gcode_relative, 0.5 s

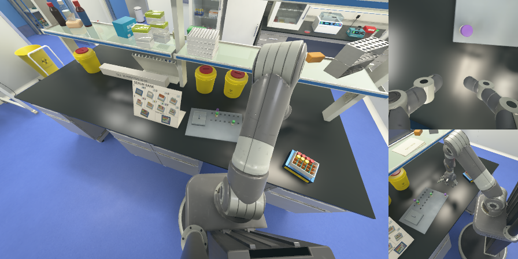R 448 -289 127, 6 -1 -100, 98 -17 6, 32, tips 0 -29 176, 30 125 157, 0 27 178, -30 125 157. Base. Camera 11 154 892, 55 -2 -83, -4 -100 0

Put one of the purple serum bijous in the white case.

G91 G1 X36.4 Y64.7 Z-15.7 A0.1 B-0.2 C-2.4 S32.2
